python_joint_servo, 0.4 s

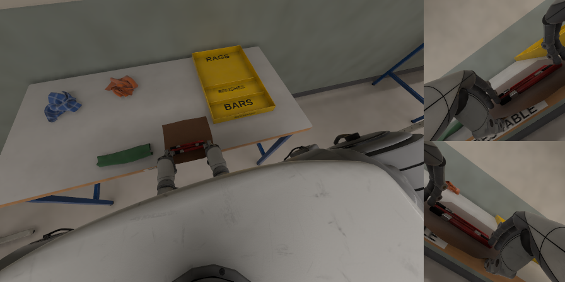R joints 13 34 -93 116 -59 -94 103, 361 -83 815, 56 0 -83, 83 -6 56, 26, tips 15 29 134, 26 72 135, 7 71 135, -11 43 71. L joints 10 40 -88 117 -61 -80 101, 373 92 815, 55 -7 -83, -83 6 -55, 29, tips 15 -28 134, 26 -73 135, 7 -73 135, -11 -43 71. Torso joints 785. Base. Camera 111 -19 1462, 42 -14 -90, -31 -95 0
right.servo_j([0.221, 0.591, -1.626, 2.018, -1.038, -1.636, 1.794])
right.gripper.move(0.026)
right.move_thumb(0.015, 0.029, 0.134)
right.move_index(0.026, 0.072, 0.135)
right.move_middle(0.007, 0.071, 0.135)
right.move_ring(-0.011, 0.043, 0.071)
left.servo_j([0.179, 0.691, -1.538, 2.044, -1.066, -1.399, 1.768])
left.gripper.move(0.029)
left.move_thumb(0.015, -0.028, 0.134)
left.move_index(0.026, -0.073, 0.135)
left.move_middle(0.007, -0.073, 0.135)
left.move_ring(-0.011, -0.043, 0.071)
torso.move(0.785)
base.move(0.000, 0.000, 0.000)

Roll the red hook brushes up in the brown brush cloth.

right.servo_j([0.230, 0.601, -1.584, 2.121, -0.829, -1.631, 1.716])
right.gripper.move(0.013)
right.move_thumb(0.016, 0.036, 0.134)
right.move_index(0.026, 0.064, 0.135)
right.move_middle(0.007, 0.063, 0.135)
left.servo_j([0.199, 0.695, -1.514, 2.147, -0.829, -1.419, 1.652])
left.gripper.move(0.017)
left.move_thumb(0.016, -0.032, 0.134)
left.move_index(0.026, -0.066, 0.135)
left.move_middle(0.007, -0.065, 0.135)
